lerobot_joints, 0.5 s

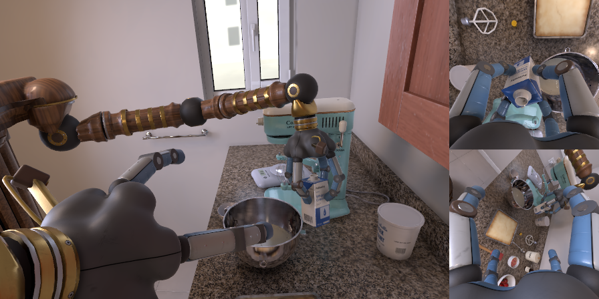R joints 59 67 -43 107 111 -93 49, 641 -253 1356, 18 81 -56, 98 -9 18, 195, tips 0 -110 179, 109 0 179, 0 109 179, -109 0 179. L joints 25 89 -74 63 -91 91 -91, 887 119 1182, 11 -24 -97, -63 -76 12, 53, tips 0 36 178, 36 -1 178, -1 -36 178, -36 -1 177. Torso joints 384. Camera 753 -508 1586, -15 91 -38, 99 12 -10
{"right_j1.pos": 59.0, "right_j2.pos": 66.9, "right_j3.pos": -43.3, "right_j4.pos": 107.3, "right_j5.pos": 111.1, "right_j6.pos": -92.8, "right_j7.pos": 48.5, "right_grip.pos": 100, "right_thumb_x.pos": 0.0, "right_thumb_y.pos": -109.6, "right_thumb_z.pos": 178.9, "right_index_x.pos": 109.4, "right_index_y.pos": 0.0, "right_index_z.pos": 179.0, "right_middle_x.pos": 0.0, "right_middle_y.pos": 109.4, "right_middle_z.pos": 179.0, "right_ring_x.pos": -109.4, "right_ring_y.pos": 0.0, "right_ring_z.pos": 179.0, "left_j1.pos": 25.0, "left_j2.pos": 89.0, "left_j3.pos": -73.6, "left_j4.pos": 62.9, "left_j5.pos": -91.5, "left_j6.pos": 90.6, "left_j7.pos": -91.3, "left_grip.pos": 27, "left_thumb_x.pos": 0.0, "left_thumb_y.pos": 36.4, "left_thumb_z.pos": 178.2, "left_index_x.pos": 36.2, "left_index_y.pos": -0.9, "left_index_z.pos": 177.7, "left_middle_x.pos": -1.0, "left_middle_y.pos": -36.0, "left_middle_z.pos": 177.6, "left_ring_x.pos": -36.1, "left_ring_y.pos": -0.7, "left_ring_z.pos": 177.4, "t1.pos": 383.7}

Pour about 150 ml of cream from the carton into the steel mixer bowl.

{"right_j1.pos": 59.0, "right_j2.pos": 66.9, "right_j3.pos": -43.3, "right_j4.pos": 107.3, "right_j5.pos": 111.2, "right_j6.pos": -92.7, "right_j7.pos": 48.6, "right_grip.pos": 100, "right_thumb_x.pos": 0.0, "right_thumb_y.pos": -109.6, "right_thumb_z.pos": 178.9, "right_index_x.pos": 109.4, "right_index_y.pos": 0.0, "right_index_z.pos": 179.0, "right_middle_x.pos": 0.0, "right_middle_y.pos": 109.4, "right_middle_z.pos": 179.0, "right_ring_x.pos": -109.4, "right_ring_y.pos": 0.0, "right_ring_z.pos": 179.0, "left_j1.pos": 12.7, "left_j2.pos": 91.1, "left_j3.pos": -81.2, "left_j4.pos": 42.9, "left_j5.pos": -97.0, "left_j6.pos": 90.9, "left_j7.pos": -113.3, "left_grip.pos": 19, "left_thumb_x.pos": 0.0, "left_thumb_y.pos": 25.8, "left_thumb_z.pos": 173.4, "left_index_x.pos": 21.7, "left_index_y.pos": 1.3, "left_index_z.pos": 171.8, "left_middle_x.pos": -0.3, "left_middle_y.pos": -21.2, "left_middle_z.pos": 171.6, "left_ring_x.pos": -21.1, "left_ring_y.pos": -0.4, "left_ring_z.pos": 171.4, "t1.pos": 383.6}
